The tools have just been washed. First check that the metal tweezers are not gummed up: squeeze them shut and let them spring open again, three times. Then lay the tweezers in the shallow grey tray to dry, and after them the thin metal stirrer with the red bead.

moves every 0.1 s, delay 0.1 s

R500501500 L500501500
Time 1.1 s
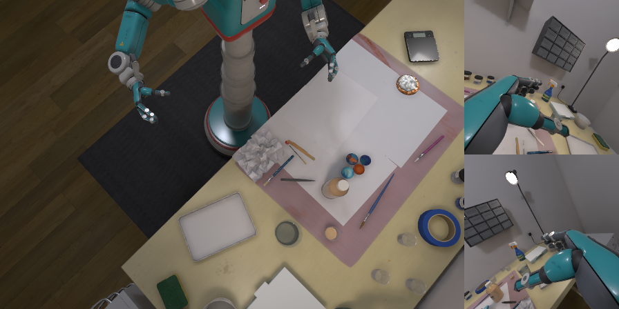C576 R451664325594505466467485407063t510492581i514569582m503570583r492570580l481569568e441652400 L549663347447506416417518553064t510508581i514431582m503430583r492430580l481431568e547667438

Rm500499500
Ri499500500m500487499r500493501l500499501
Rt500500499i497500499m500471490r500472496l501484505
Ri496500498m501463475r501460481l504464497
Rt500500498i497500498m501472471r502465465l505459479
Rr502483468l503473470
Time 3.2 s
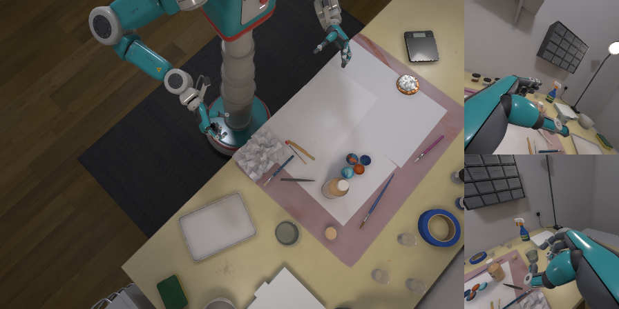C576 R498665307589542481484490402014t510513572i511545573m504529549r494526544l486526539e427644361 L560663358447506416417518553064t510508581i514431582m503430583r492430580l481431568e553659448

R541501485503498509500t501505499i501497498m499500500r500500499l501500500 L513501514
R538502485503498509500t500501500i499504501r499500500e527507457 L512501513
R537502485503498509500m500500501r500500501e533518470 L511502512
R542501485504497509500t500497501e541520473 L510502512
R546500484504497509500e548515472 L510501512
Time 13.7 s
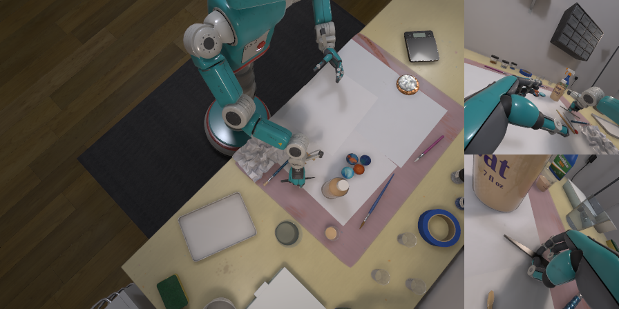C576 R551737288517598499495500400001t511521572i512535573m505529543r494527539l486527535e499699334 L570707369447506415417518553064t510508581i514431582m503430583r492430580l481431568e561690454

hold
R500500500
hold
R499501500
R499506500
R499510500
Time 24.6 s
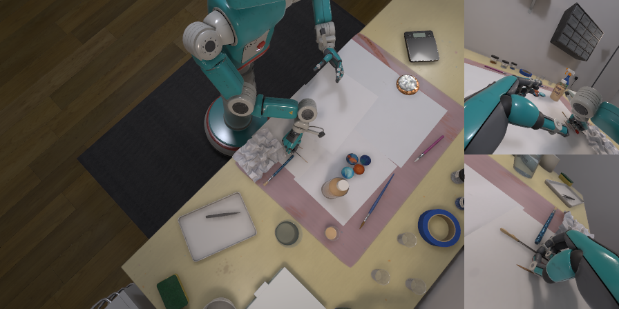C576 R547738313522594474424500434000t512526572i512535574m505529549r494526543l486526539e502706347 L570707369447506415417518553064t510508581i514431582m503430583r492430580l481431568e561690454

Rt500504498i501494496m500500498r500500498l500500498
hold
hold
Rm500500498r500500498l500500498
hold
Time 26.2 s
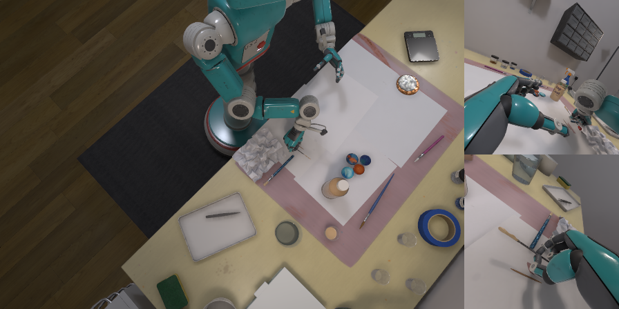C576 R547731313522594474425500434000t511525572i512534573m505529544r493527540l486527536e502704343 L570707369447506415417518553064t510508581i514431582m503430583r492430580l481431568e561690454

hold
hold
R497493499498500497500
R494485496495499495500e492505500
R489483492491498492500e484509499
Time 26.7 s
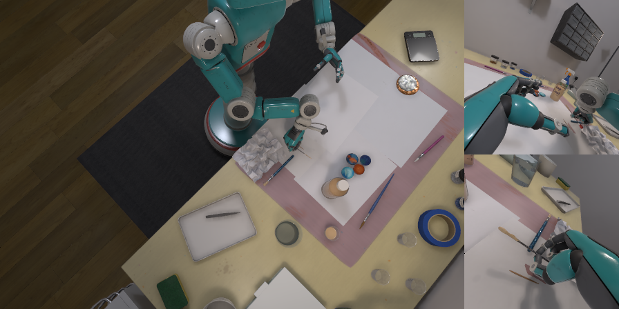C576 R547729313525593472425500434000t511525571i512534573m505529544r493528540l486527536e500705342 L570707369447506415417518553064t510508581i514431582m503430583r492430580l481431568e561690454

R483485488488498489500e475509494
R477487483487497488500e467507489
R472488479487496488500e461504488
R467490474488496488500e455501488
R463491471489496489500e451497489
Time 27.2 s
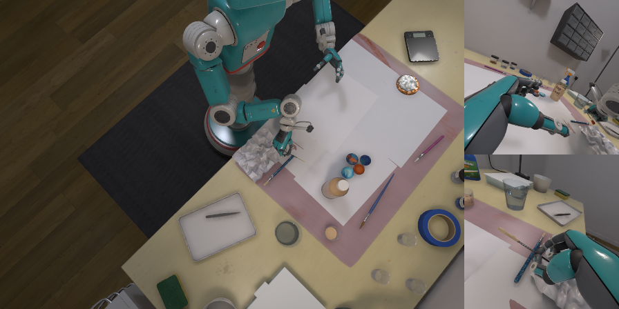C576 R536720304544578455429500430000t511525571i512534573m505529544r493528540l486527536e481708338 L570707369447506415417518553064t510508581i514431582m503430583r492430580l481431568e561690454

R460494469492495491500e449492490
R460496469494495493500e450486492
R460498469495495496500e454482493
R460500468497495498500e458478494
R459501468499496499500e462474495
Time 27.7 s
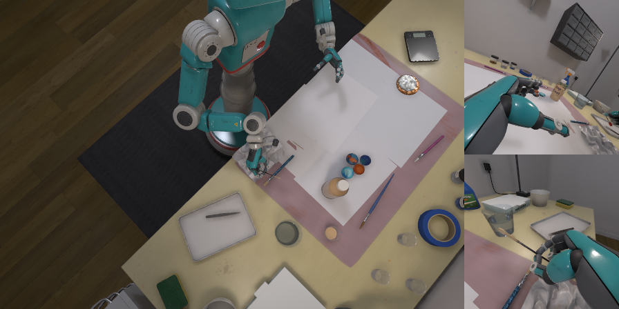C576 R515717287558565451436500424000t511525571i512534573m505529544r493528540l486527536e455701334 L570707369447506415417518553064t510508581i514431582m503430583r492430580l481431568e561690454

R459503469500496500500e467471495
R460505469502495503500
R461507468504495505500
R461509469505496507500
R461510470506496509500
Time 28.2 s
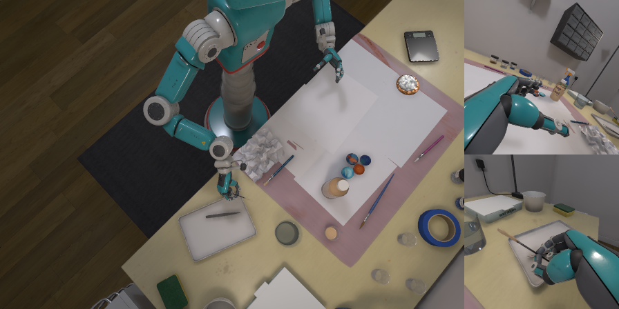C576 R494719270559570459442500418000t511525571i512534573m505529544r493528540l486527536e443687332 L570707369447506415417518553064t510508581i514431582m503430583r492430580l481431568e561690454

R463512470507495511500
R465515472508496513500
R470517476508497515500
R475519481509497516500
R481520486509497515500
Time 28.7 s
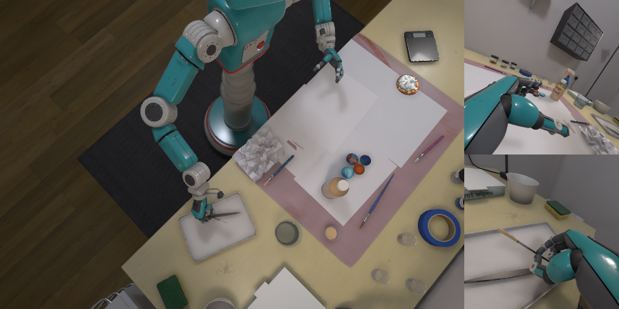C576 R475727256543586474448500414000t511525571i512534573m505529544r493528540l486527536e448685326 L570707369447506415417518553064t510508581i514431582m503430583r492430580l481431568e561690454

R487519490508497513500
R492517494504498509500
R495514497
R497511499
R499509499
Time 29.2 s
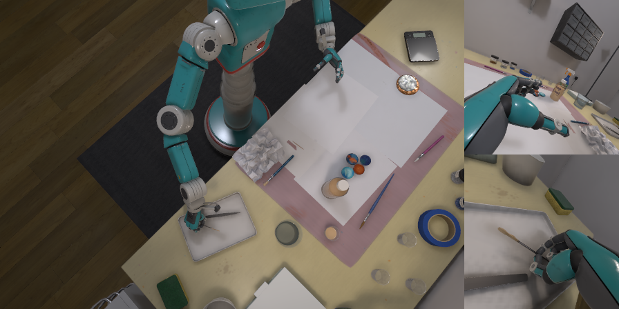C576 R470736252530594483451499413000t511525571i512534573m505529544r493528540l486527536e457688323 L570707369447506415417518553064t510508581i514431582m503430583r492430580l481431568e561690454

R499505500
hold
hold
R500501500
hold
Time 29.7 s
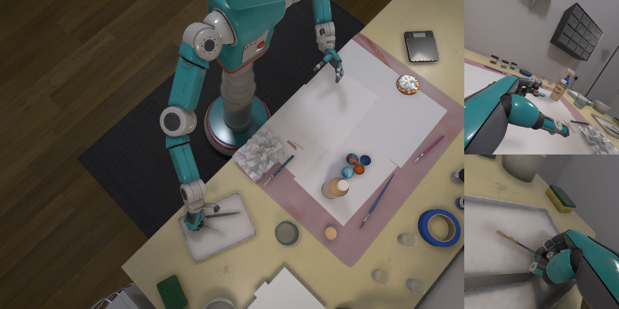C576 R469737252530594483451499413000t511525571i512534573m505529544r493528540l486527536e457688323 L570707369447506415417518553064t510508581i514431582m503430583r492430580l481431568e561690454

hold
Ri501498499
Rt500501500i500499500
Rt500499500i500501500
Rt500496500i499503500
Rt500494500i499505499
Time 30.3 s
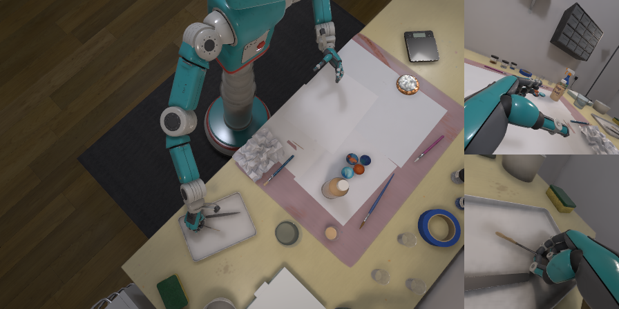C576 R469737251530594483451499413000t511525572i512535574m505529545r493528540l486527536e458688323 L570707369447506415417518553064t510508581i514431582m503430583r492430580l481431568e561690454

Rt500494500i499507499m500500502r500500501l500500501
Rt500498501m500500503
Ri500503500m499500503r500500501
Rm499500503r500500501l500500501
Rr500500501l500500501
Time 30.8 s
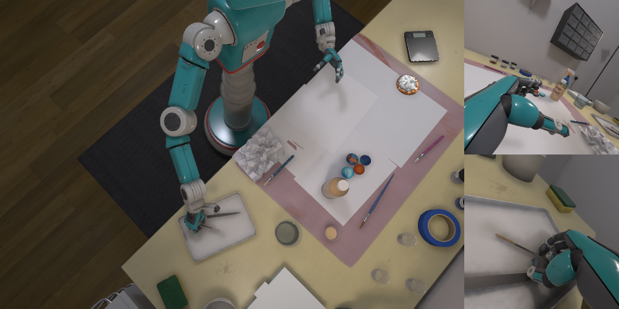C576 R469737251530594483451499413006t511520572i512542573m504529547r493527541l485527537e458688323 L570707369447506415417518553064t510508581i514431582m503430583r492430580l481431568e561690454

Rm500500501r500500501
Rr500499502l501499502
hold
R500499500
R500493501500500499500
R500485502499500497500
R499476504497500494500
